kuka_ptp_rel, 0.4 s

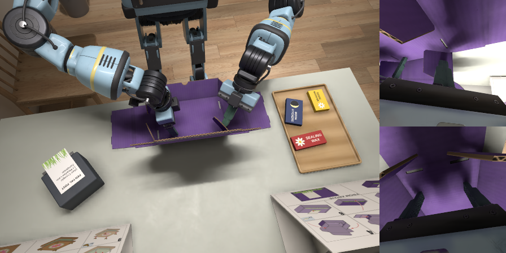R joints 77 23 -100 87 74 -61 -22, 430 -56 16, 0 19 -98, -100 1 0, 90. L joints 32 25 -38 102 36 -67 -1, 485 111 55, 44 -40 -80, 66 75 -1, 0. Torso joints 510. Base. Camera 820 -48 784, -42 5 -91, 16 99 -2

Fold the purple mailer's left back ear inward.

R: GRIP(90.2)
L: PTP_REL {A1 1.27, A2 -2.57, A3 -1.09, A4 -2.92, A5 -1.40, A6 0.54, A7 0.08}
